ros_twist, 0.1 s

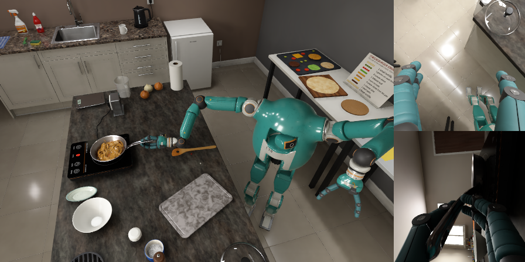R 501 -733 1046, 55 -83 10, 6 -8 -100, 3, tips 0 -10 145, 12 10 146, -12 10 146. L 483 323 1204, 38 -1 -93, 0 -100 1, 126, tips 0 75 145, 12 -74 147, -12 -74 147. Base. Camera 1253 84 2151, -63 -36 -69, -50 86 0

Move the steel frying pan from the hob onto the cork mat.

right_twist: {linear: {x: -0.010, y: 0.092, z: 0.069}, angular: {x: -0.15, y: -0.10, z: 0.14}}
right_gripper: {position: 0.000}
right_thumb: {thumb_x: 0.000, thumb_y: -0.008, thumb_z: 0.010}
right_index: {index_x: 0.000, index_y: -0.010, index_z: -0.004}
right_middle: {middle_x: 0.000, middle_y: -0.015, middle_z: -0.002}
left_twist: {linear: {x: 0.000, y: 0.000, z: 0.000}, angular: {x: 0.00, y: 0.00, z: 0.00}}
left_gripper: {position: 0.126}
left_thumb: {thumb_x: 0.000, thumb_y: 0.000, thumb_z: 0.000}
left_index: {index_x: 0.000, index_y: 0.000, index_z: 0.000}
left_middle: {middle_x: 0.000, middle_y: 0.000, middle_z: 0.000}
cmd_vel: {linear: {x: 0.000, y: 0.000}, angular: {z: 0.00}}
